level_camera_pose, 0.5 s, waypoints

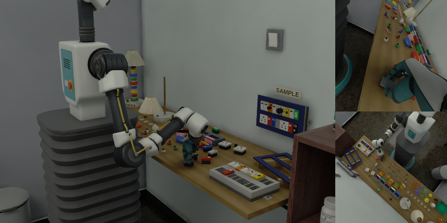R 86 647 1521, 0 100 0, -18 0 98, 19, tips 15 28 124, 24 62 126, 6 63 125, -10 40 63, -21 39 57. Base. Camera 682, 0 27 96, 100 1 0
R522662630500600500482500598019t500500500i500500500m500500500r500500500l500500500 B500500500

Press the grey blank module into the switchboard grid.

R526647626500600499482501598005t501515496i499492498m500494498r500500495l500501496 B500499500
